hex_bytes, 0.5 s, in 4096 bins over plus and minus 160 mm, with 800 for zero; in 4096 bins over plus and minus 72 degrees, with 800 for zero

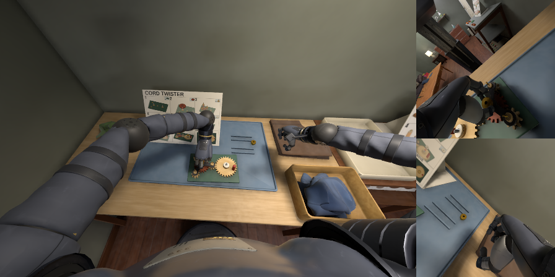R 357 547 390, 0 100 0, -11 0 99, 18, tips 17 24 106, 17 70 108, 6 43 74, -10 40 66, -21 39 60. L -36 618 330, 0 100 0, 13 0 99, 19, tips 19 -32 124, 23 -65 125, 6 -66 125, -10 -43 56, -22 -41 51. Camera 691, 0 79 61, 100 0 0

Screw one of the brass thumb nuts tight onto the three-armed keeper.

802801800800800801CEF80080080080080080080080080080080080080080080080B80480A8068058FBF6B7CF80A7F1800800800800800800800800800800800800
